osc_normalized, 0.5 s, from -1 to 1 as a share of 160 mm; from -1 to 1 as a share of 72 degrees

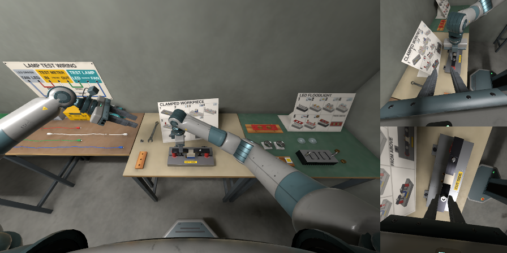R 556 56 120, 0 -1 -100, -100 -9 0, 28. L 568 275 346, 22 -67 -71, -95 -31 -1, 42. Base. Head 0 48. Camera 135 3 794, 67 0 -75, 0 -100 0

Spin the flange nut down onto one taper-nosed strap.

[0.001, -0.003, -0.012, -0.002, 0.001, 0.340, 0.56, 0.000, 0.000, 0.000, 0.000, 0.000, 0.000, 0.35, 0.000, 0.000, 0.000, 0.000, 0.000]
